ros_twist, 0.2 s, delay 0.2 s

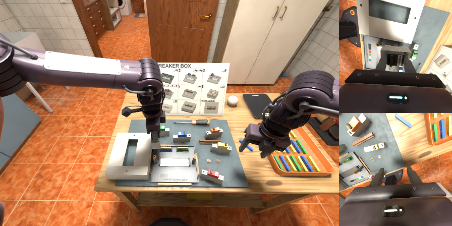R 381 -301 174, 0 1 -100, -31 -95 -1, 64. L 470 63 161, 0 0 -100, 99 10 0, 42. Base. Camera 135 -1 651, 67 1 -74, 1 -100 0

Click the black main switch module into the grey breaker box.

right_twist: {linear: {x: 0.000, y: -0.002, z: -0.001}, angular: {x: 0.00, y: 0.00, z: 0.00}}
right_gripper: {position: 0.064}
left_twist: {linear: {x: -0.107, y: -0.074, z: -0.116}, angular: {x: -0.03, y: 0.01, z: -0.17}}
left_gripper: {position: 0.032}
cmd_vel: {linear: {x: 0.000, y: 0.000}, angular: {z: 0.00}}
